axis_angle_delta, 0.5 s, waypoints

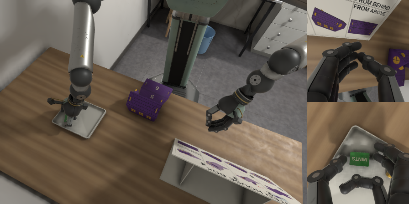R 712 -422 824, 25 -45 -86, -88 -47 -1, 51, tips 0 -31 145, 23 39 147, 0 38 147, -23 -21 98. L 612 200 958, 38 -34 -86, -15 -94 30, 0, tips 0 8 145, 23 -2 146, 0 -7 148, -23 -5 146. Camera 942 29 1577, -50 -10 -86, -28 96 5

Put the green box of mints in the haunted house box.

right position: 0.0 -0.1 -0.1; gripper: 3.9; thumb: 0.0 0.0 0.0; index: 0.0 -1.3 0.0; middle: 0.0 -1.4 0.0; ring: 0.0 0.0 0.0
left position: 0.0 0.0 0.0; rotation: 0.95 -0.31 0.04 0.3; gripper: 0.0; thumb: 0.0 -0.3 -0.1; index: 0.0 0.1 0.0; middle: 0.0 0.3 -0.1; ring: 0.0 0.0 0.0
